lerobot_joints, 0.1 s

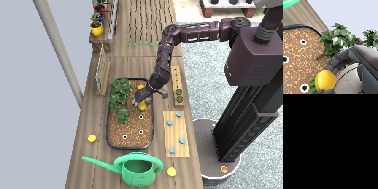R joints 79 13 -93 92 44 -71 72, 532 88 163, 0 0 -100, 96 28 0, 35, tips 13 14 105, 20 60 105, 5 62 106, -9 36 47, -18 35 42. Torso joints 721. Base. Camera 533 683 1060, 0 -60 -80, -100 1 -1
{"j1.pos": 78.9, "j2.pos": 12.7, "j3.pos": -93.3, "j4.pos": 92.5, "j5.pos": 44.0, "j6.pos": -70.5, "j7.pos": 71.7, "grip.pos": 43, "thumb_x.pos": 13.3, "thumb_y.pos": 14.0, "thumb_z.pos": 104.6, "index_x.pos": 20.1, "index_y.pos": 60.4, "index_z.pos": 105.5, "middle_x.pos": 5.1, "middle_y.pos": 61.9, "middle_z.pos": 105.5, "ring_x.pos": -8.8, "ring_y.pos": 35.8, "ring_z.pos": 46.6, "little_x.pos": -18.4, "little_y.pos": 35.1, "little_z.pos": 42.4, "t1.pos": 720.6, "forward.pos": 0.0, "left.pos": 0.0, "turn_left.pos": 0.0}

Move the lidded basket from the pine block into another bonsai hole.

{"j1.pos": 79.5, "j2.pos": 11.3, "j3.pos": -94.3, "j4.pos": 90.4, "j5.pos": 44.5, "j6.pos": -70.2, "j7.pos": 73.3, "grip.pos": 25, "thumb_x.pos": 13.3, "thumb_y.pos": 26.0, "thumb_z.pos": 102.5, "index_x.pos": 19.1, "index_y.pos": 54.4, "index_z.pos": 104.5, "middle_x.pos": 5.1, "middle_y.pos": 55.9, "middle_z.pos": 103.5, "ring_x.pos": -9.0, "ring_y.pos": 36.0, "ring_z.pos": 46.3, "little_x.pos": -18.1, "little_y.pos": 35.1, "little_z.pos": 42.4, "t1.pos": 721.2, "forward.pos": 0.0, "left.pos": 0.1, "turn_left.pos": 0.0}
